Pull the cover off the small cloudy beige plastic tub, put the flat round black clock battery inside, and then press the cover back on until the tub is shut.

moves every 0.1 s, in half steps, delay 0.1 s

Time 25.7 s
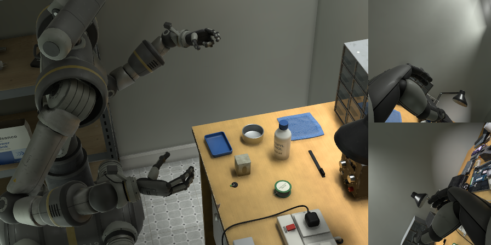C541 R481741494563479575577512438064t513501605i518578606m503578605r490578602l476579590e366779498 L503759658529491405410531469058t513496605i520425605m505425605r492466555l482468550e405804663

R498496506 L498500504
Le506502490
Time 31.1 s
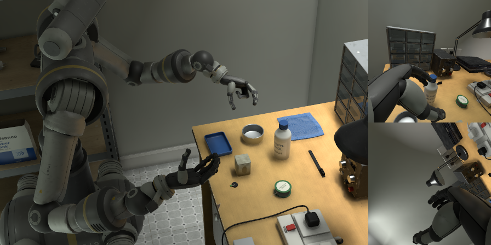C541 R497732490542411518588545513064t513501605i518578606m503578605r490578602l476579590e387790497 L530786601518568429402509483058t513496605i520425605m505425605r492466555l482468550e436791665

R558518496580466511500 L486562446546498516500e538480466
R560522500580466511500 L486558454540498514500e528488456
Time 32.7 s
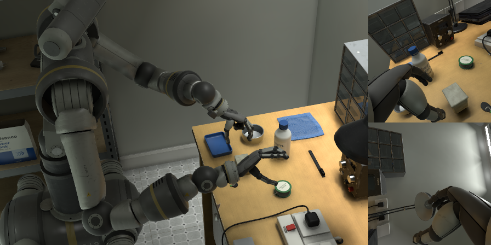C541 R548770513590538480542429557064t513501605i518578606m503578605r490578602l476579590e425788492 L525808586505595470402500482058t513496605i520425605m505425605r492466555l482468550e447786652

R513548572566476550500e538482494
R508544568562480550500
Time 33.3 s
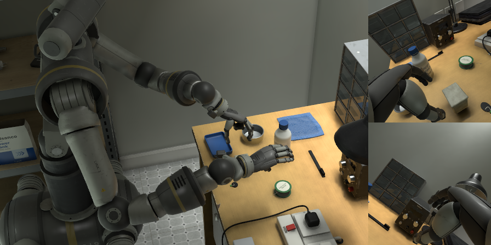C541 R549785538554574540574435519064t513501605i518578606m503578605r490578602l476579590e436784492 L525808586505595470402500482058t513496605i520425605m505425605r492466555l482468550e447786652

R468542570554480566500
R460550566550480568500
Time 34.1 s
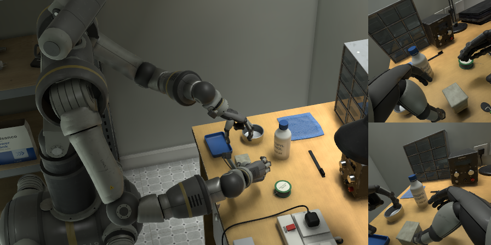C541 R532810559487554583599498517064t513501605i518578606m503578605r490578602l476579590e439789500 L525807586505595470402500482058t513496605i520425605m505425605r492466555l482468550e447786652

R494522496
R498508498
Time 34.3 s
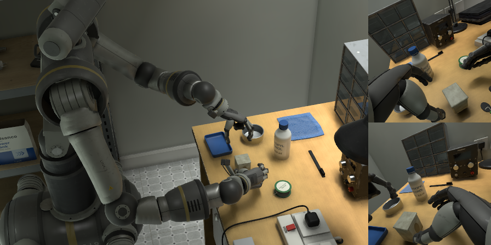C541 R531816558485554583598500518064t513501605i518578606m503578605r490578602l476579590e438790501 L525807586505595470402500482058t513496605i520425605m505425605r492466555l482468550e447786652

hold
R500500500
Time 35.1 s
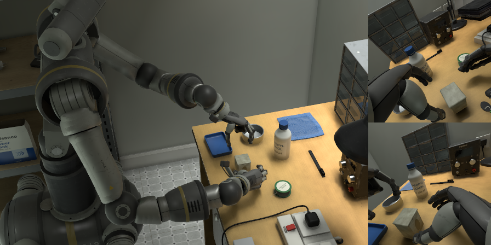C541 R530819561485555582598500518064t513501605i518578606m503578605r490578602l476579590e438791503 L526810583504597476402499482058t513496605i520425605m505425605r492466555l482468550e449784648

R496526536 L510526464526498504500e538458454
R494524534 L506526472520500504500e526470464
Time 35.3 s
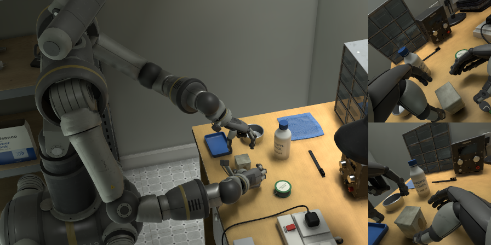C541 R530821564485555582598500518064t513501605i518578606m503578605r490578602l476579590e438792505 L527812579502599486402500481058t513496605i520425605m505425605r492466555l482468550e453780643

R494520530 L504524484512500502500e514480476
R494516526 L500522492e506488490
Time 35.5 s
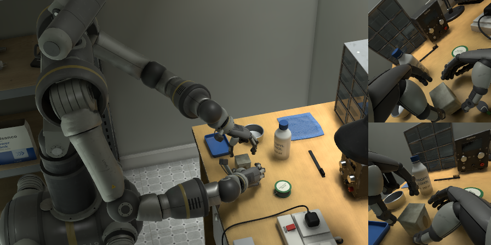C541 R529824568485555582598500518064t513501605i518578606m503578605r490578602l476579590e438794507 L528815577501600494402500481058t513496605i520425605m505425605r492466555l482468550e456776639

R496514522 L500518498502500500500e504492498
R498512514 L500516500e504496502
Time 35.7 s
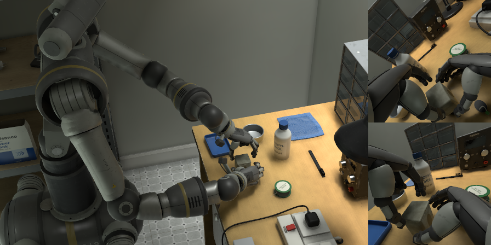C541 R529826571485555582598500518064t513501605i518578606m503578605r490578602l476579590e438795509 L528817576501600496402500481058t513496605i520425605m505425605r492466555l482468550e457775638

R500508510 L500512500e506494504
hold
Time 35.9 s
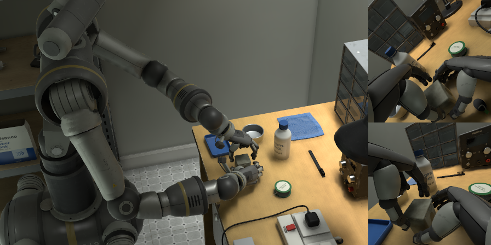C541 R529827573485555582598500518064t513501605i518578606m503578605r490578602l476579590e438795510 L528819576500600497402500481058t513496605i520425605m505425605r492466555l482468550e458774638

hold
hold
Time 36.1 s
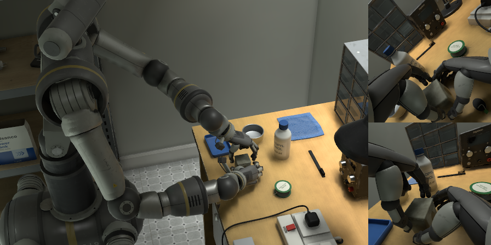C541 R529827573485555582598500518064t513501605i518578606m503578605r490578602l476579590e438796511 L528820576500600497402500481058t513496605i520425605m505425605r492466555l482468550e458774638

hold
Rt500502500i500497500m500497500r500497500l501497501 Lt500497500i500503500m500503500
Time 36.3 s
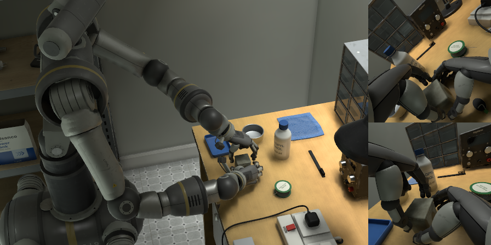C541 R529827573485555582598500518064t513501605i518578606m503578605r490578602l476579590e438796511 L528820576500600497402500481058t513496605i520425605m505425605r492466555l482468550e458774638

Rt500503500i500496500m500495500r500495500l501495501 Lt500495500i500504500m500505500
Rt500503500i500496500m500495500r500495500 Li500504500m500505500
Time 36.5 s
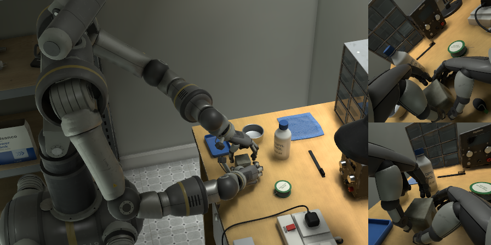C541 R529827573485555582598500518063t513502605i518577606m503577605r490578602l476578591e438796511 L528820576500600497402500481057t513496605i520426605m505426605r492466555l482468550e458774638

Rt500503500i500496500m500495500r500495500l500496500 Lt500495500i500504500m500505500
Rt500503500i500496500m500495500r500495500l500494500 Lt500496500i500504500m500505500
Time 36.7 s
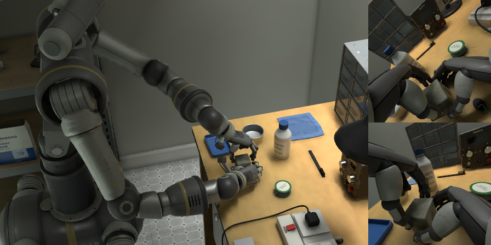C541 R529827573485555582598500518058t513504605i518574605m503574605r490574602l477574591e438796511 L528820576500600497402500481050t513492605i520429605m505430605r492466555l482468550e458774638

Rt500503500i500496500m500495500r500495500l500494500 Lt500496500i500505500m500505500
Rt500503500i500496500m500495500r500495500l500494500 Lt500501500i500505500m501500500
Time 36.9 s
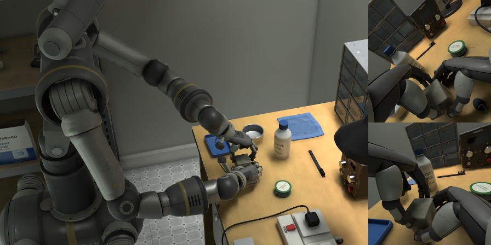C541 R529827573485555582598500518053t513505605i518571605m503571605r490571602l477571592e438796511 L528820576500600497402500481046t513490605i520431605m505432605r492466555l482468550e458774638

Rt500503500i500495500m500495500r500495500l500494500 Li500502500m500499500
Rt500504500i500495500m500495500r500495500l500494500 Lt500488499i500504500m500505499r500500499
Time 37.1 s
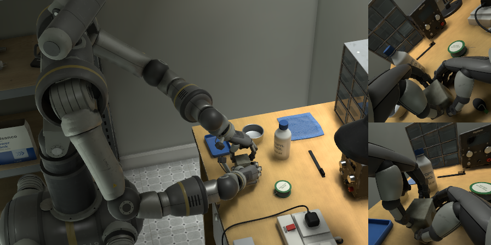C541 R529827573485555582598500518049t513507605i518569605m503567605r490568602l477567591e438796511 L528820576500600497402500481045t513491605i520433606m505433606r492466555l482468550e458774638

Ri500495500m500495500r500495500l500495500 Lt501476496i499509499m499512497r500500497l501500498
Rt500499500i500495500m500499500r500499500l500495500 Lt502468492i499514497m499515496
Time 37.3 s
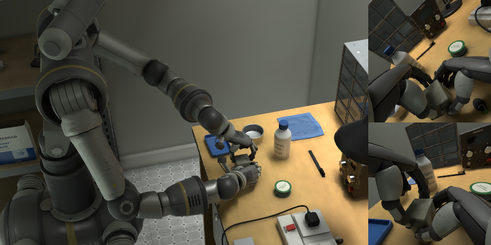C541 R529827573485555582598500518045t513508605i517566606m503565605r490565602l477563591e438796511 L528820576500600497402500481044t513490605i520434606m505433605r492466555l482468550e458774638

R498500500t500504500i500497500m500498500r500499500l500499500 Lt503470492
Rt500517498i500493499m500496499r500498499 Lt503469491i499516496m500516495r500500498l501500498
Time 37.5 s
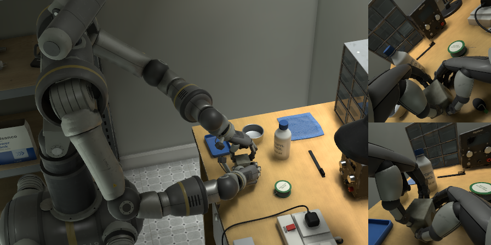C541 R529827573485555582598500518044t513508605i518564606m503564606r490564602l477560592e438795511 L528820576500600497402500481042t512488604i520434606m505434605r492466553l482467548e458774638

Rt501529494i500487497m500493498r500496499 Li499515497r500500498
Rt502531492i500484496m500491497 L502498500r500500498l500500498
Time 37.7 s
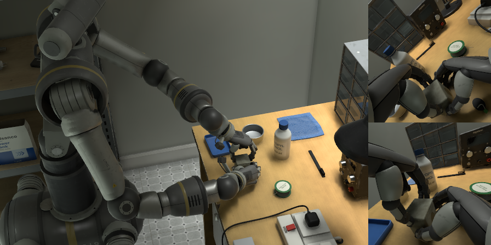C541 R528827573485555582598500518043t513509605i518564606m503564606r490564602l477560591e438796510 L528820576500600497402500481041t512488604i520435605m505434605r492467552l483467547e458774638

R500502500t502532492i499482496m500488497 L502494500e506492504
R500504500r500495499l500497500 L500488500r500500498l500500498e510486508
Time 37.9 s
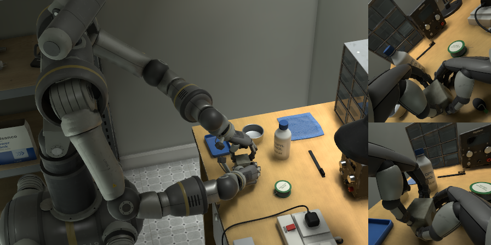C541 R528827573485555582598500518041t513511605i518564606m503564605r489564602l477560591e438796510 L528820576500600497402500481041t512488604i520435605m505434605r492467551l483467546e458774638

R500506500t501531492 L500480500e512482510
Rl500498500 L500474500e514480510
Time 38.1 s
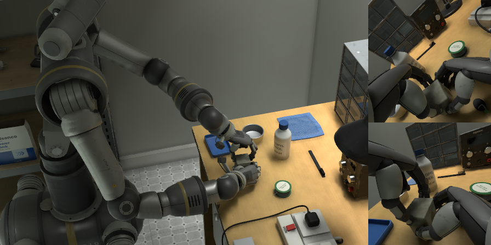C541 R529827573485554583598500518040t514511605i517563605m503563605r489563602l477559592e438796511 L528819576500600497402500481041t512488604i520434605m506434605r492467550l482467545e459773639

R500504500 L500472500i498516497r500499498l500499499e514478510
R500502500 L500474500e514478510
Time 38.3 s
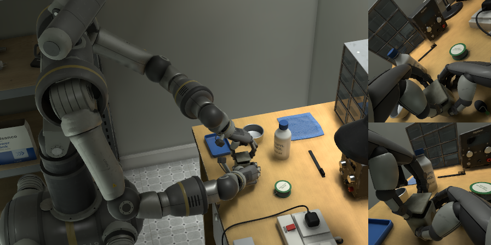C541 R528827573485554583598500518040t514510605i517563606m503563605r489563602l477557592e438796511 L528816576501600497402500481041t512488604i520434605m506434605r492467549l482467544e461770640

R500500500 L502470500e518470510
L500476500e516470510
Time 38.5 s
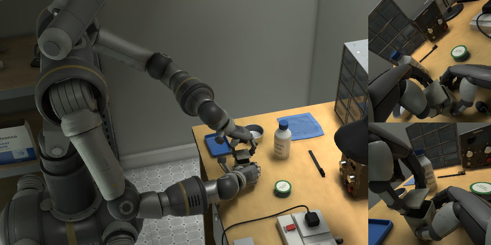C541 R529827573485554583598500518040t514510605i517563606m503563605r489563602l477558592e438796511 L528813576501600497402500481041t512488604i520434605m506434605r492466548l482467544e462768641

R500500500 L500486500e512476506
Rt499532491 Le506486504
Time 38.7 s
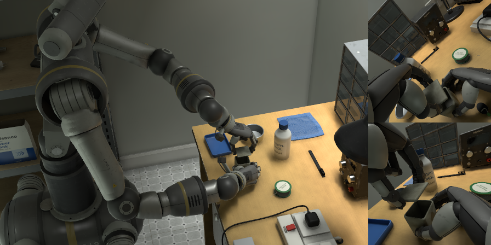C541 R528827573485555582598500518040t514510605i517563606m503563605r489563602l477558592e438796511 L528810576501600497402500481041t512488604i520434605m506434605r492466548l482466544e464765642

L502498500
L500500500
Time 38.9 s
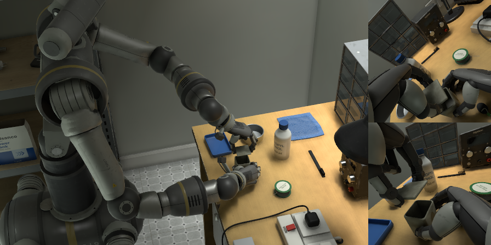C541 R528827573485555582598500518040t514511605i517563606m503563605r489563602l477558592e438796511 L528810576501600497402500481041t512488604i520434605m506434605r492466548l482466544e465763642

hold
hold
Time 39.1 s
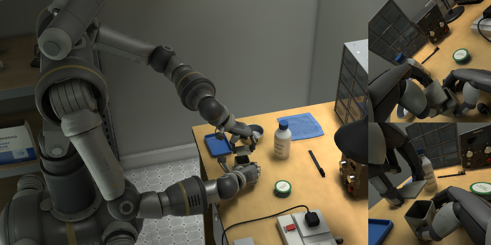C541 R528827573485555582598500518040t513511605i517563606m503563606r489563602l477558592e438795511 L528810576500600497402500481041t512488604i520434605m506434605r492466548l482466544e465763642

Rt499517498i500491499m501494499r500498500 L506500512498500498500t504473493i499514497m499515496r500499499l500499499e504492514
Rt501500500i500499500m500499500r500499500 L512498524498500496500t503475495i499513498m499513497e504490526
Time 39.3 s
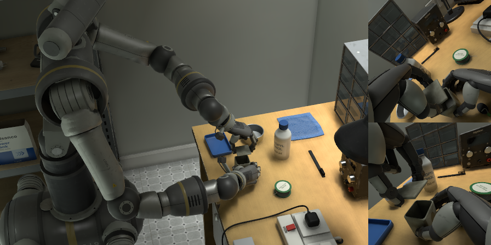C541 R528827573485555582598500518040t513511605i517563606m503563606r489563602l477558592e438795511 L528810576500600497402500481041t512488604i520434605m506434605r492466548l482466544e465763642

Rt500499500i500501500m500501500r500501500l500501500 L524496544496500494500t503477495i499512498m500512497e500496542
L530498560494500492500t501478496i499511498m500511497r499499500l500499500e496500554
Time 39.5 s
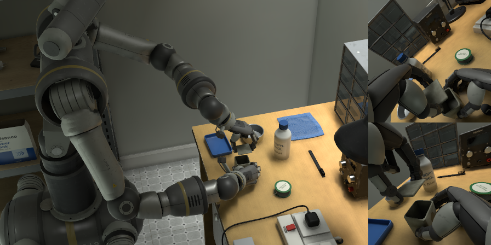C541 R528827573485555582598500518042t513509605i517564606m503563606r489563602l477558592e438796511 L529810578502600496402501481041t514488604i520434605m505435605r492465547l482466543e465762645

R500500500t500501500i500501500m500501500r500502500l500502500 L535498572492500490500t501479496i499510498
R500498498t500500499i500501500m500501500l500502500 L537496574492500488500t500480496m500510497
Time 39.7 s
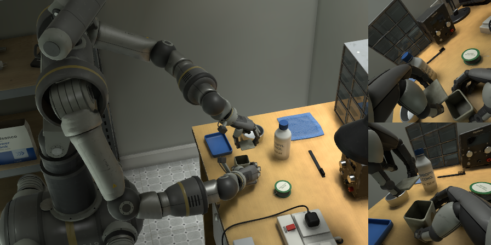C541 R528827573485555582598500518045t514508605i517565606m503564606r489564602l477558592e438796510 L532810584505600494402503481042t514489605i520434605m505435605r492465547l482465543e465762650

R502492490t500496500i500505500m500505500r500505500l500506500 L537496574492500488500i499509499m500510498
R504486480t499495500i500507500m500508500r500508500l500512500 L537496574492500490500t500481497m500509498
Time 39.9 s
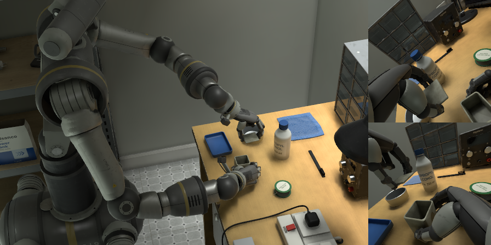C541 R528827573485555582598500518045t514508605i517565606m503565606r489565602l477559592e438796510 L537809592509599491402507481042t514489604i519434605m505435605r491464547l482465543e464762657

R506476468t499494500i500510500m500510500r500510500l500514500 L537496576492500490500
R508470458t499494500i501510500m500510500r500510500l500513499 L537496576492500488500e486494550
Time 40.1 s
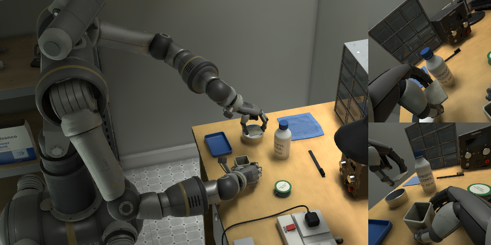C541 R529826571485555582598500518052t513505605i517569606m503569606r489569602l477565592e438795509 L541809600513598488402510481042t514489604i519434605m505434605r491464547l482465543e462762663

R508464454t500496500m500506499 L537496574492500488500e486492546
R508462458i500503499l500504499 L538496570492500490500e486494538
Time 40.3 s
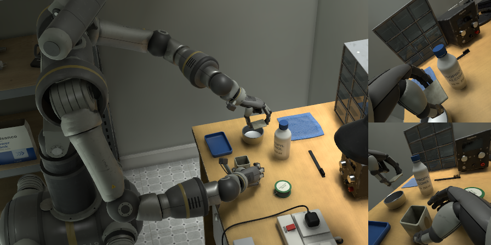C541 R530823567485555582598500518063t513501604i517576606m503576606r489576602l477575591e438793506 L545808608517597485403514480042t513489604i519434605m505434605r491464547l482465543e460762668

R506472470l500502499 L530498558494498492500e488498528
R504484482t500501500l500502499 L520498542496498494500
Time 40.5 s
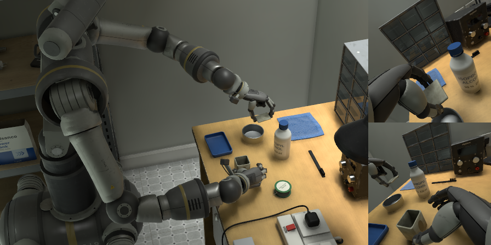C541 R530819562485555582598500518067t513499604i518579606m503578605r489579602l477578591e438791504 L549808615520596482403517480042t513489605i519434605m505434605r491464547l482465543e459761672

R502494492 L512500522498500496500
R500498498 Lt500481497i500509499
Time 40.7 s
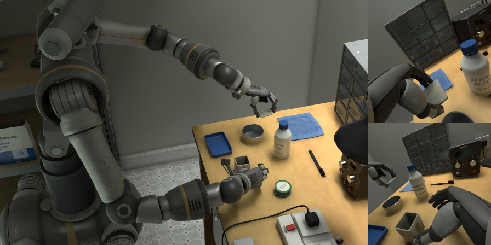C541 R531817560485555582598500518067t513499604i517579605m503579605r489579602l477578591e439791502 L551807620523596481404519479042t513489605i519434605m505434605r491464547l482465543e458761674

hold
L500500500
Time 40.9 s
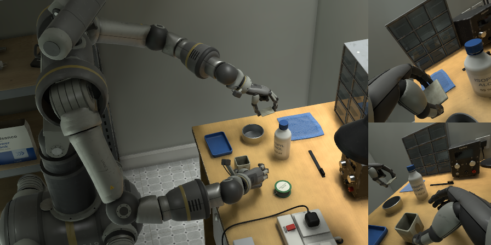C541 R531816560485555582598500518067t513500604i517579605m503579605r489579602l477578591e439790502 L552807621523595481404519479042t513489605i520434605m505434605r491464547l482465543e458761675

hold
hold
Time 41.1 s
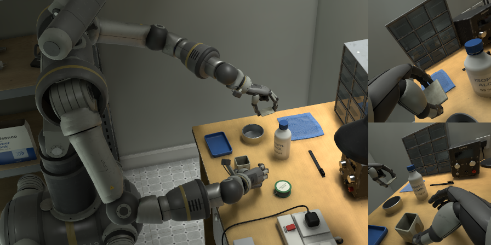C541 R531816560485555582598500518067t513500604i517579605m503579605r489579602l477578591e439790502 L552807621523595481404519479042t513489604i520434605m506434605r491464547l482465543e458761675

Rm500499500
Rt500497500i499503500m500490499r501494500l500501500
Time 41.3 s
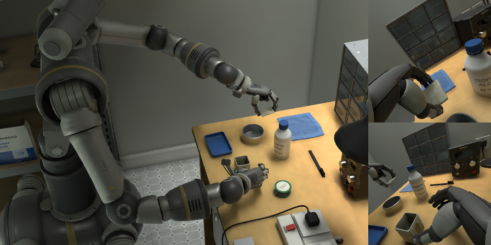C541 R531816560485555582598500518067t513500604i517579605m503579605r489579602l477578591e439790502 L552807621523595481404519479042t513489604i520434605m506434605r491464547l482465543e458761675

Rt500494500i498507500m501468485r501473492l501485502
Rt500491499i496508499m502463469r502457473l504463493
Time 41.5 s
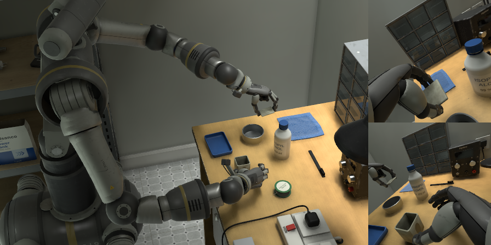C541 R531816560485555582598500518066t513499604i517580605m503576605r489578602l477578591e439790502 L552807621523595481404519479042t513489604i520434605m506434605r491464547l482465543e458761675

Rt500493499i497506499m502474464r502465459l506456470
Rt500496499i498503499m501489477r502485466l504474460
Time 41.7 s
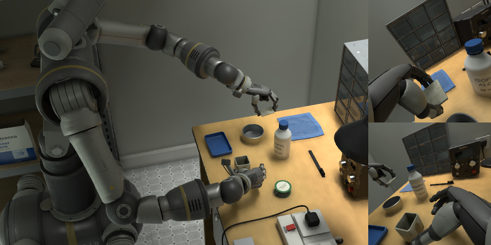C541 R531816560485555582598500518061t513494604i515586605m504547589r490550592l478559592e439790502 L552807621523595481404519479042t513489604i520434605m506434605r491464547l482465543e458761675

Rr501497481l500494471
Rm500499494l499502489
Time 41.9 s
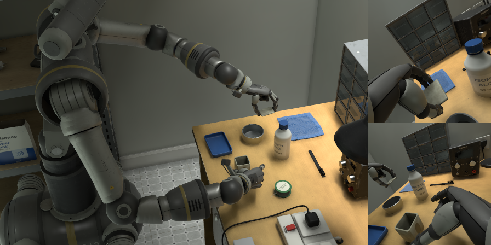C541 R531816560485555582598500518061t513490603i513589604m505538568r492534563l483531564e439790502 L552807621523595481404519479042t513489604i520434605m506434605r491464547l482465543e458761675

Rr500499497l500500496
R498500500498500500500t500503501i500497501r500500498l501500497
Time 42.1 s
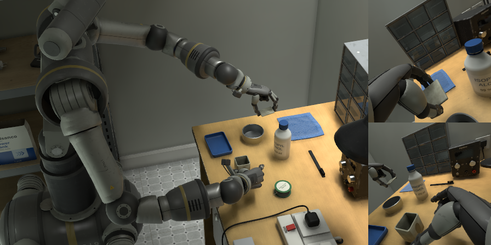C541 R531816560485555582598500518060t513490603i513587604m505537565r492534557l482533553e439790502 L552807621523595481404519479042t513489604i520434605m506434605r491464547l482465543e458761675

R498502500496504502500t500506501i500494500
R494504500490510504500t500509499i500491495 Lt502481497
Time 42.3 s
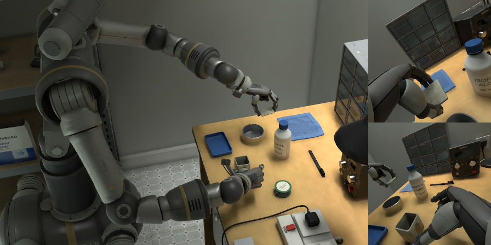C541 R531816560485555582598500518059t513490603i513586605m505537563r492533556l482533551e438790502 L552807621523595481404519479042t513489604i520434605m506434605r491464547l482465543e458761675

R492506500484514506500t500510494i500490491
R490508500478518506500t500511489i500491488
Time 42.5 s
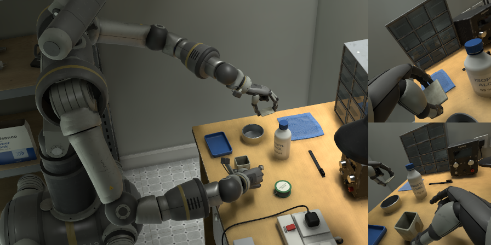C541 R530817560487557581599502515050t513496604i513579604m505537562r492534555l482533550e438790501 L552808621523595481404519479042t513489604i520434605m506434605r491464547l482465543e458761675

R488510502474522508500t500510488i500491491
R486508502474522508500t500510492i500491495
